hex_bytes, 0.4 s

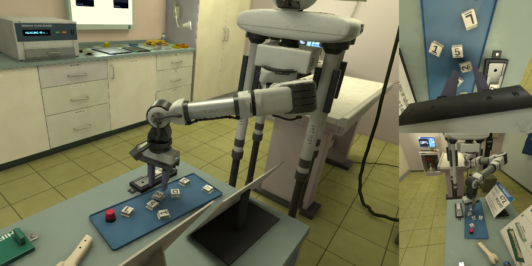R -86 496 711, -1 100 0, -90 -1 44, 35. Camera 552, 3 41 91, 100 -8 0

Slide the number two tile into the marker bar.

80080080F7FB80D7EDAEF
